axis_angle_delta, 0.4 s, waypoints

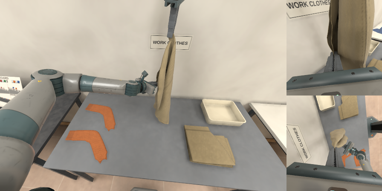R 727 -61 1488, 14 0 -99, -92 37 -13, 3. L 752 -25 1169, 73 -54 -42, -59 -81 0, 4. Base. Head 6 45. Camera 139 9 1658, 70 7 -71, 10 -100 0

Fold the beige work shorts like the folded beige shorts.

right position: 0.0 0.0 0.1; rotation: -0.93 -0.04 -0.36 0.1; gripper: 0.5
left position: 0.0 0.0 0.0; rotation: 0.35 -0.93 0.11 0.1; gripper: 0.6
base: 0.0 0.0 0.0
